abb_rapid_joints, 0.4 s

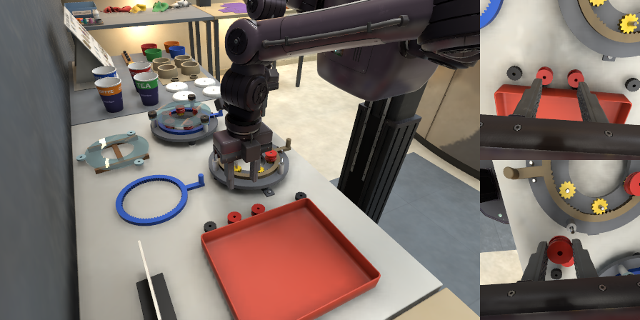R joints 116 33 -111 132 -71 12 97, 334 -99 116, 0 0 -100, 100 0 0, 31. L joints 111 30 -117 98 -71 16 66, 495 140 103, 0 0 -100, -100 0 0, 46. Torso joints 717. Base. Camera 719 587 519, -35 -73 -59, -90 43 1
T_ROB_R: MoveAbsJ [116.3,33.2,-111.1,132.2,-70.9,11.8,97.0], vmax, fine, tool0;
T_ROB_R: g_MoveTo 30.7;
T_ROB_L: MoveAbsJ [111.4,30.5,-117.2,98.5,-71.4,15.7,66.5], vmax, fine, tool0;
T_ROB_L: g_MoveTo 45.7;
Set_torso [716.7];
Set_base [0.0,0.0,0.0];

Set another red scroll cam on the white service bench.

T_ROB_R: MoveAbsJ [109.9,39.8,-121.4,133.7,-66.5,-1.5,89.5], vmax, fine, tool0;
T_ROB_R: g_MoveTo 15.7;
T_ROB_L: MoveAbsJ [112.1,26.9,-112.6,111.5,-71.5,13.7,83.2], vmax, fine, tool0;
Set_base [-0.1,-0.1,0.0];
